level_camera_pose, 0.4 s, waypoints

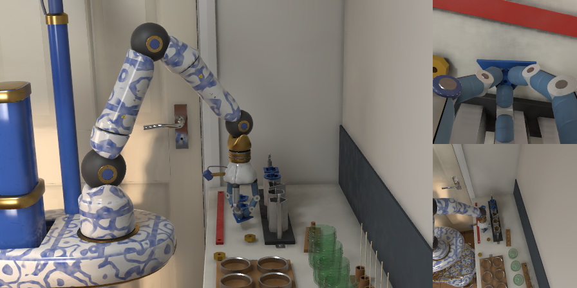R 48 670 1759, 0 100 0, 34 0 94, 8, tips 0 -12 146, 11 6 146, -11 6 147. Base. Camera 720, -1 26 97, 100 3 0
R512667690500600500534500594008t500500500i500500500m500500500 B500500500

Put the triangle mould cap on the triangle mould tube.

R521644698500600499543501590000t500509496i490494495m511493494
